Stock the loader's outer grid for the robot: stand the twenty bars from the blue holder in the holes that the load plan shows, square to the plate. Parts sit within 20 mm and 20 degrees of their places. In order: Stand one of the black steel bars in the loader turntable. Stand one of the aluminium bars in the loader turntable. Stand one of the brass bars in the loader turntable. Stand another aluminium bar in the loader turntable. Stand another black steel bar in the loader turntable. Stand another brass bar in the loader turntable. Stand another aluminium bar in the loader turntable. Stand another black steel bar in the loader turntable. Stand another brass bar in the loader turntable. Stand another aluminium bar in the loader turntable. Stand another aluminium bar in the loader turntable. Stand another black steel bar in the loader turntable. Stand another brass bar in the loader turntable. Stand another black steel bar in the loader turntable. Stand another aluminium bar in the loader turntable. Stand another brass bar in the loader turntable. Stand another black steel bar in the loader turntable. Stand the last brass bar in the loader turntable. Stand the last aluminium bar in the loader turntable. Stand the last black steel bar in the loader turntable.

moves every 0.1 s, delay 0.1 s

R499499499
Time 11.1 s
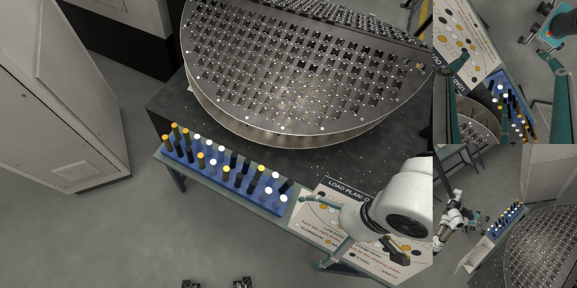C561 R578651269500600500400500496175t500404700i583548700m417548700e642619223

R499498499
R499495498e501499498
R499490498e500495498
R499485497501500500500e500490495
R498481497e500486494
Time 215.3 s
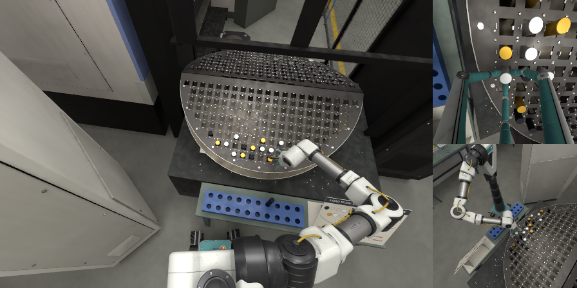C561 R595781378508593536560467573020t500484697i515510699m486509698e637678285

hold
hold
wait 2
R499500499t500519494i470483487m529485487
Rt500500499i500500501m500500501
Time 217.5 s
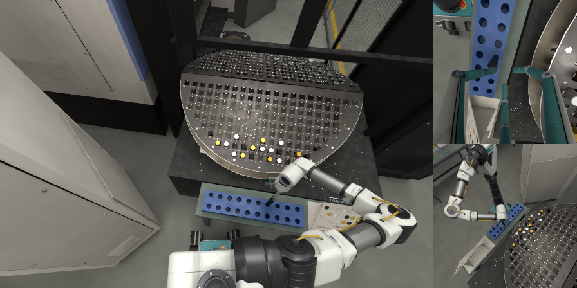C561 R584788332501600503543497590043t500472700i524514700m476514699e641674276

R494513480
hold
hold
hold
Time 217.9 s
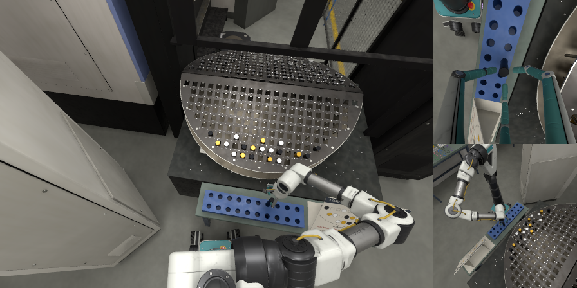C561 R582793326500600500542500591043t500472700i524514700m476514699e641676276

hold
R500509499t500503500i497498500m501499501
R500518500t500505500i495497500m503498501
R500523500t500505500m504498500
R499522500t500505500i495497500m505497500
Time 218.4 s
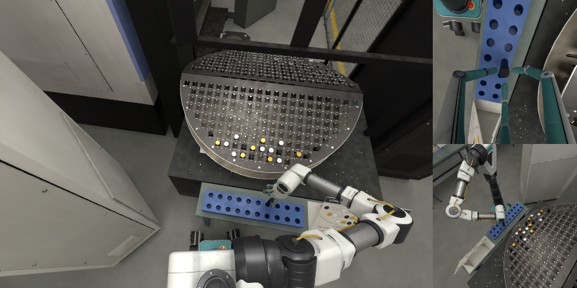C561 R583795326500600500542500591038t500475700i522512700m477513700e640677277

R499515499t500505500i495497500m505497500
R499507499500500500500t500501500
Rt500499500i495497500m505497500
R499500499i500500499m505497500
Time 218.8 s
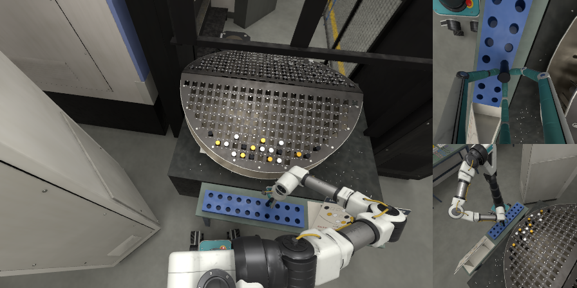C561 R583801326500600500542500591027t500479700i516509700m483510700e639680278

Ri500501500m505497500
Rt500509497i489494496m510494496
Rt500523492i472484488m526485487
Rt500533487i460476479m538478479
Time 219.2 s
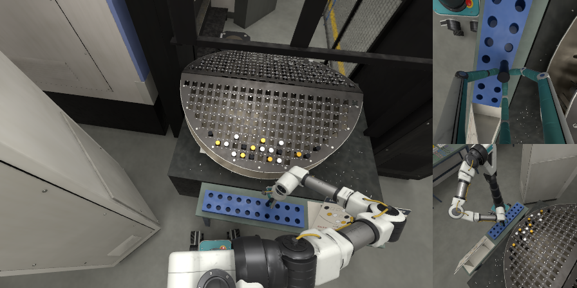C561 R583802326500600500542500591023t500479699i515509699m487508700e639680278

R498495499
R498480499
R499462500
R499443500t500535486i458473475m540475476
R499429500t500539483i453470470m545472471
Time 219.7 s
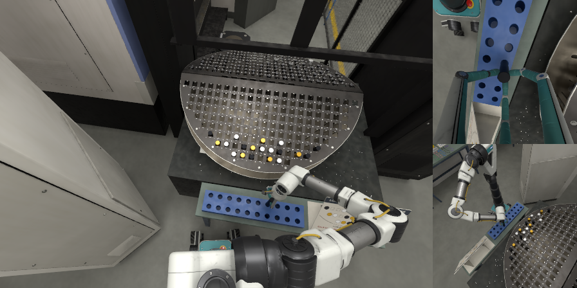C561 R582798326500600500541500591020t500480698i513509699m488508699e640678277

R501424503500501500500t500542480i449468465m549470466
R505424508500503500500
R512429518501505499500i450467466
R519436527502507499500t500541481i450466465
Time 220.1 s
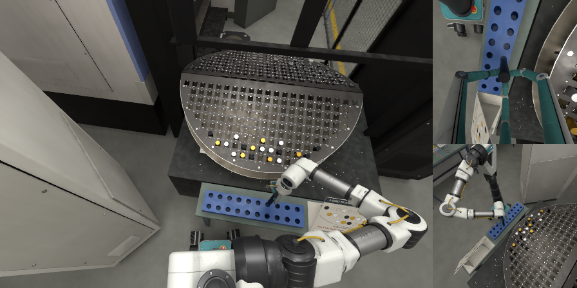C561 R583776327500600500543500591020t500481698i513510699m488508699e643668272

R525444537503508499500
R530451544503509499500
R533458549503509500500
R535462552503509500500
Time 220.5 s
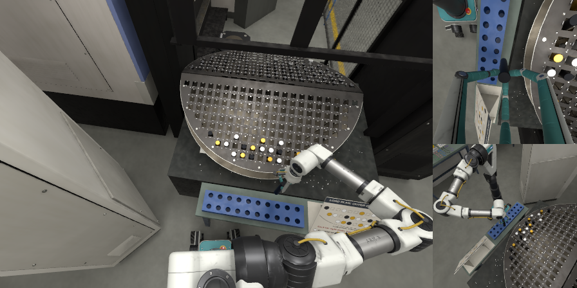C561 R591758338501600503550497587020t500481698i513509699m489508699e645662270

R534467555503509499500m548469467
R533472557504509499500
R528482559504509499500e491507528
R522492558503508499500
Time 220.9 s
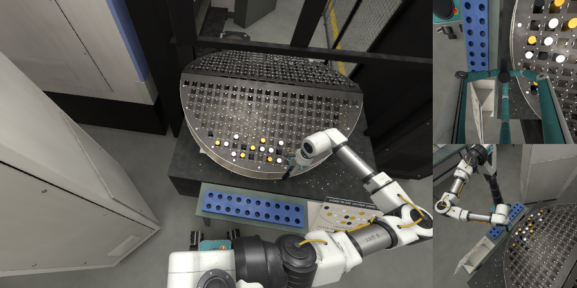C561 R602749355501600505558495581020t500481698i513509699m488508699e643663274

R514499550
R508502538t500541482i450465465
R503501522
hold
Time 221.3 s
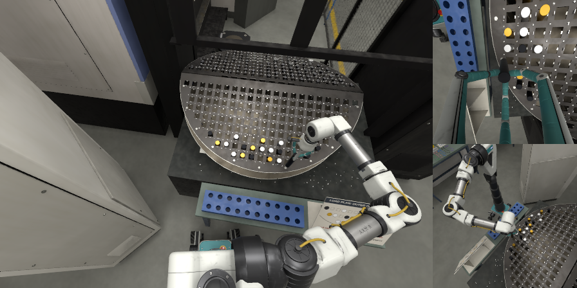C561 R608748372502600507563493577020t500481698i513509699m488508699e639666284

R499497502
hold
hold
Ri450464464m548468467
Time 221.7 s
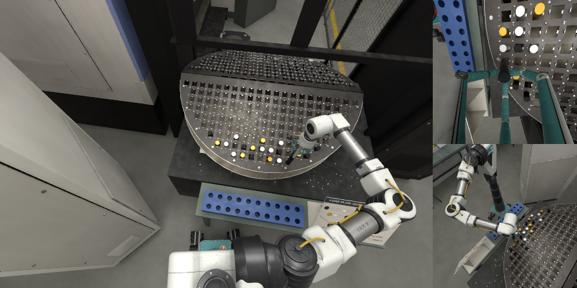C561 R608749375503600507564493577020t500481698i513509699m489508699e638667286

R499497499501500500500
R500499500
R500502501501500501500
R500504502
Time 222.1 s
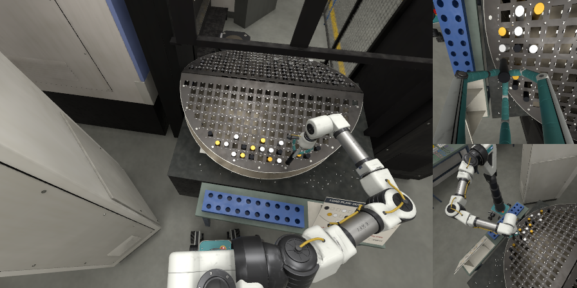C561 R609749375503600508564492577020t500481698i513509699m489508699e638667286

R499504503
R500502505501500500500
R500500505502500500500
R499504500506500499500
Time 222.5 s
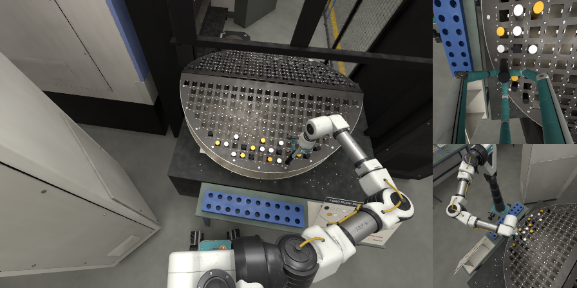C561 R609752377502600509564492577020t500480698i513509699m489508699e638668287

R498511492511500498500
R497523485516500497500
R496535482519500497500
R495546485519500497500
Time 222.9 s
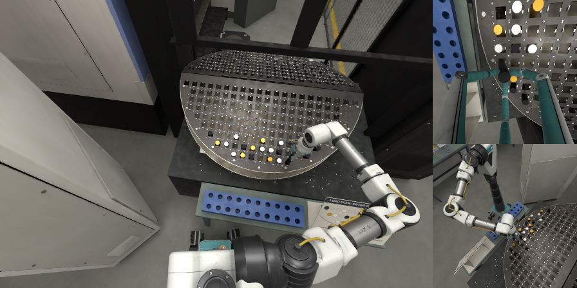C561 R609757376504598520563482575020t500480698i513509699m488508699e640668282

R495553490517500498500
R497551498512500499500
R498545503i451464463m547469468
R499533506
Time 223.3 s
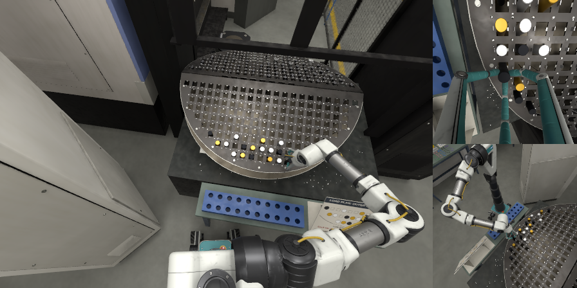C561 R609774375506593535563469571020t500480698i513508699m488507699e642669276

R499523505
R499512502
hold
hold
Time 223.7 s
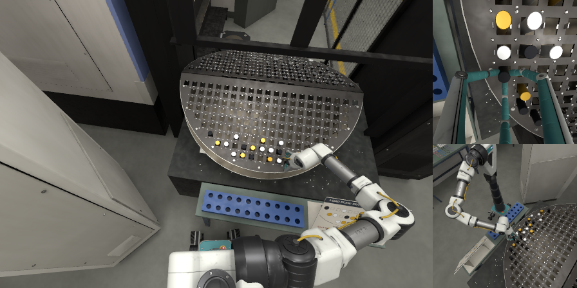C561 R609782377506593536563468571020t500480698i513508699m488507699e640674279

hold
R498500499t500532488i460472475m537476478
Rt500511497i486489494m513491495
Rt500499500i501500500m499500500
R498496498t500499500i501500500m499500500
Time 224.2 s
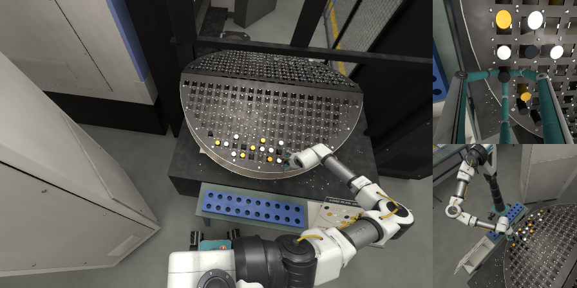C561 R609783377506593537563468571021t500480698i513509699m488508699e640674279

R498484494t500499500i501501500m499501500
R498468488500499500500t500498500i501500500m499501500
R500453478496497500500t500494500i506503499m495503499
R503447469492494500500t500491501i509504500m489506500
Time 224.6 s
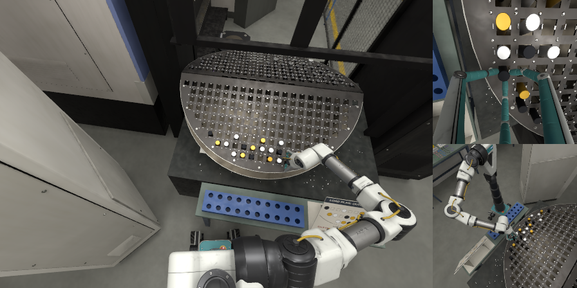C561 R609779376506593537563468571026t500477698i515510700m485509699e641672277

R507449460488492500500t500495501m491504500
R510453453485490500500t500499501
R513458447484489501500t500503500
R515462444483489501500t500502500
